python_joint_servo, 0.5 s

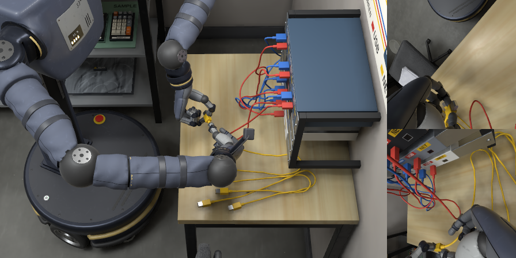R joints 83 30 -96 61 -40 74 -145, 550 -56 114, -75 62 -24, 55 38 -74, 15, tips 15 26 124, 15 68 125, 7 44 75, -10 40 66, -21 39 60. L joints 98 15 -106 109 67 -64 -60, 513 -26 94, 84 4 -54, 47 41 78, 4, tips 18 -33 106, 18 -59 108, 7 -45 63, -10 -43 56, -22 -41 51. Torso joints 646. Camera 886 -827 1394, -26 49 -84, 90 43 -3
right.servo_j([1.448, 0.516, -1.668, 1.069, -0.692, 1.294, -2.537])
right.gripper.move(0.015)
right.move_thumb(0.015, 0.026, 0.124)
right.move_index(0.015, 0.068, 0.125)
right.move_middle(0.007, 0.044, 0.075)
right.move_ring(-0.010, 0.040, 0.066)
right.move_little(-0.021, 0.039, 0.060)
left.servo_j([1.718, 0.270, -1.857, 1.898, 1.174, -1.113, -1.049])
left.gripper.move(0.004)
left.move_thumb(0.018, -0.033, 0.106)
left.move_index(0.018, -0.059, 0.108)
left.move_middle(0.007, -0.045, 0.063)
left.move_ring(-0.010, -0.043, 0.056)
left.move_little(-0.022, -0.041, 0.051)
torso.move(0.646)

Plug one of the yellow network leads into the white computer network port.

right.servo_j([1.455, 0.512, -1.671, 1.079, -0.714, 1.295, -2.561])
right.move_thumb(0.015, 0.026, 0.125)
right.move_index(0.015, 0.068, 0.126)
right.move_middle(0.007, 0.044, 0.074)
left.servo_j([1.730, 0.269, -1.865, 1.900, 1.183, -1.121, -1.092])
left.gripper.move(0.000)
left.move_thumb(0.018, -0.036, 0.104)
left.move_index(0.019, -0.054, 0.105)
left.move_ring(-0.010, -0.043, 0.055)
left.move_little(-0.021, -0.041, 0.051)
